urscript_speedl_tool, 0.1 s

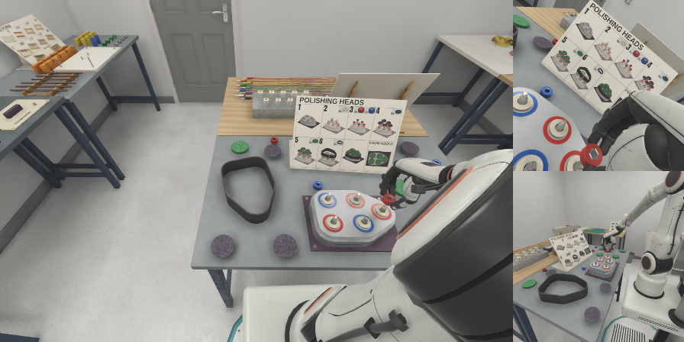R 420 563 390, 0 100 0, -1 0 100, 27, tips 22 42 177, 34 93 178, 9 88 177, -15 61 79, -31 59 73. Base. Camera 713, 0 75 66, 100 0 0

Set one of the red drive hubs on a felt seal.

speedl(in_tool([-0.005, -0.006, 0.031, 0.00, 0.00, 0.00]), a=5)
rq_move(233)
set_thumb([0.000, 0.000, 0.000])
set_index([0.000, 0.000, 0.000])
set_middle([0.000, 0.000, 0.000])
set_ring([0.000, 0.000, 0.000])
set_little([0.000, 0.000, 0.000])
set_base([0.000, 0.000, 0.00])
